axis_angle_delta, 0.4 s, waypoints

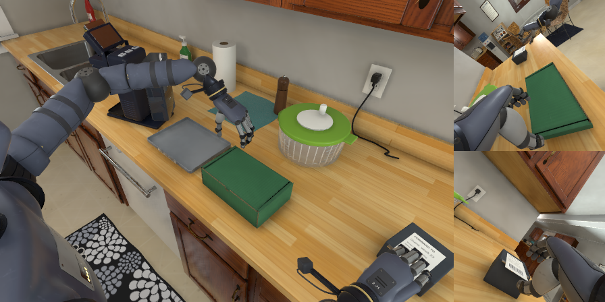R 617 -399 117, 74 -15 -65, 64 -13 76, 52, tips 15 12 125, 21 79 126, 4 79 125, -12 80 122, -27 81 110. L 622 121 155, 0 0 -100, -24 97 0, 76, tips 15 -1 125, 21 -93 125, 4 -91 125, -13 -93 122, -27 -91 108. Base. Camera 175 -376 685, 49 57 -66, 75 -66 -1

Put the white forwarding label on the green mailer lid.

right position: 2.7 -0.8 -3.7; rotation: -0.16 -0.98 0.09 8.6; gripper: 2.8; thumb: 0.1 1.4 -0.1; index: 0.0 -1.3 0.0; middle: 0.0 -1.1 -0.1; ring: 0.0 -1.1 0.0; little: 0.0 -0.9 0.0
left position: 0.0 0.0 0.0; rotation: 0.32 0.56 0.77 0.1; gripper: 4.3; thumb: 0.0 -1.7 0.0; index: 0.0 1.6 0.0; middle: 0.0 1.6 0.0; ring: 0.0 1.7 0.0; little: 0.0 1.3 0.1
base: 0.0 0.0 0.0
